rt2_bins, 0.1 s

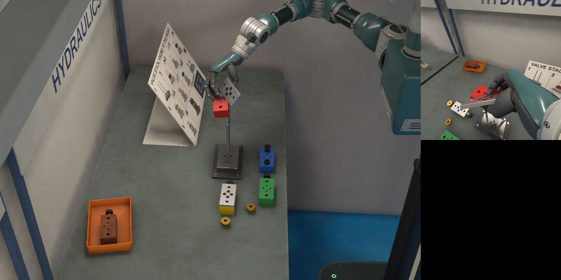R 583 -86 298, -3 57 -82, 100 5 -1, 25, tips 15 24 124, 20 51 119, 3 77 126, -13 74 121, -27 71 109. Base. Camera 567 1386 1334, 3 -77 -64, -100 -3 -1

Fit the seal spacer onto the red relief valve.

0 128 128 128 128 128 128 228 128 128 128 128 128 128 128 128 128 128 128 128 128 128 128 125 128 126
